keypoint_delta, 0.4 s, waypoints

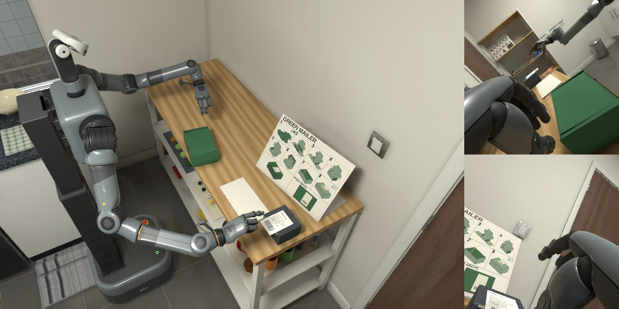R 82 1097 719, 72 56 40, 58 -81 9, 60, tips 17 -6 124, 28 98 125, 6 44 75, -13 40 67. L -154 1110 1423, 12 93 -36, -33 38 87, 18, tips 17 -30 123, 25 -65 125, 6 -65 124, -13 -40 66. Base. Camera 2113, 0 71 70, 100 0 0

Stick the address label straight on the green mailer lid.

R501521501510486508498499498t500508500i500494499m500500501r500500500 L539466472480505558480526562t500499500i500501500m500502500r500500501 B500500500
